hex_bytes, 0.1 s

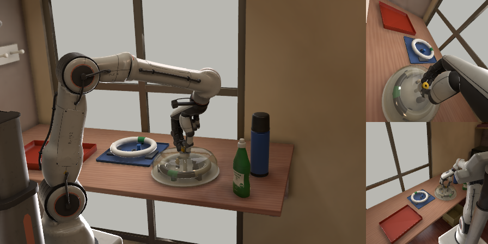R -14 563 1417, 1 100 0, -48 1 88, 15, tips 19 46 176, 34 82 179, 9 83 177, -14 61 79, -31 59 73. Base. Camera 1433, -1 31 95, 100 3 0

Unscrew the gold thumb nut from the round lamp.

7F88098027F68035F0FF48168087FE800800800800800800800800800800800800800800800
